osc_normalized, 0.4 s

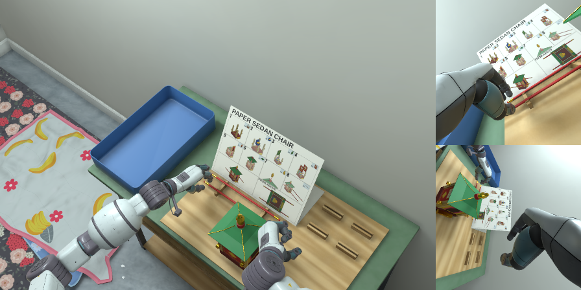R 690 -131 393, 60 -34 -72, 55 83 6, 23, tips 21 27 153, 23 88 154, 8 55 93. L 846 348 80, 47 -7 -88, -87 12 -48, 20, tips 22 -38 154, 30 -78 154, 6 -78 155. Base. Camera 97 -447 1761, 44 41 -80, 60 -80 -8

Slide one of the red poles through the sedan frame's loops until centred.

[0.000, 0.000, 0.000, 0.000, 0.000, 0.000, 0.61, 0.000, 0.000, 0.000, 0.000, 0.000, 0.000, 0.000, 0.000, 0.000, 0.068, -0.013, -0.080, -0.003, -0.015, 0.074, 0.66, 0.000, 0.000, 0.000, 0.000, 0.000, 0.000, 0.000, 0.000, 0.000, 0.000, 0.000, 0.000]
